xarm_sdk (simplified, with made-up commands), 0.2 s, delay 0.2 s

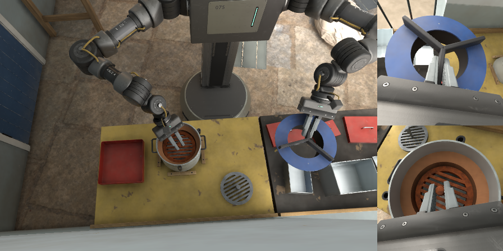R 589 -240 122, 54 39 -74, 59 -81 0, 17. L 600 223 248, 73 -22 -65, -29 -96 0, 10. Base. Camera 860 -179 1065, -35 -2 -94, 3 100 -3
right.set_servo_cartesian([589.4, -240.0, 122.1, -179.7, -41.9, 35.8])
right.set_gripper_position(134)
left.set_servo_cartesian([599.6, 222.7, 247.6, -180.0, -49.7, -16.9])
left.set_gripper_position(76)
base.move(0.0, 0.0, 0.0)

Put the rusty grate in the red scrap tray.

right.set_servo_cartesian([589.2, -242.0, 178.0, -179.8, -42.2, 35.8])
right.set_gripper_position(0)
left.set_servo_cartesian([598.4, 222.6, 249.8, -180.0, -50.2, -16.9])
left.set_gripper_position(3)
base.move(0.2, 0.0, 0.0)
